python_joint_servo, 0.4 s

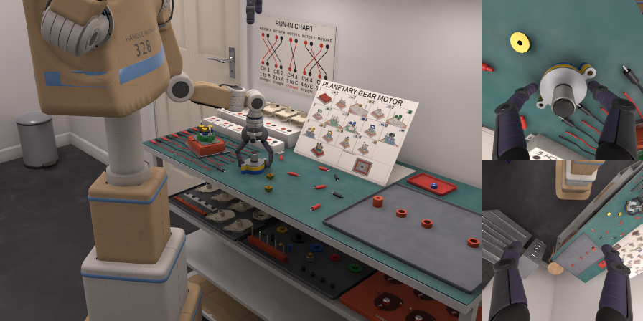R joints 154 -8 -141 68 -74 79 55, 385 -140 638, 0 0 -100, 0 100 0, 126, tips 0 -74 146, 0 74 147. L joints 6 4 25 73 -4 -80 -16, 316 421 28, 0 0 -100, -100 -9 0, 83, tips 0 50 146, 0 -49 147. Torso joints 711. Base. Camera 529 -1328 809, -14 91 -40, 99 14 -1
right.servo_j([2.684, -0.137, -2.460, 1.183, -1.293, 1.377, 0.955])
right.gripper.move(0.126)
right.move_thumb(0.000, -0.074, 0.146)
right.move_index(0.000, 0.074, 0.147)
left.servo_j([0.109, 0.068, 0.436, 1.273, -0.070, -1.397, -0.279])
left.gripper.move(0.083)
left.move_thumb(0.000, 0.050, 0.146)
left.move_index(0.000, -0.049, 0.147)
torso.move(0.711)
base.move(0.000, 0.000, 0.000)

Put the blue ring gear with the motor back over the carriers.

left.servo_j([0.117, 0.073, 0.429, 1.212, -0.067, -1.342, -0.277])
left.gripper.move(0.084)
left.move_index(0.000, -0.050, 0.147)
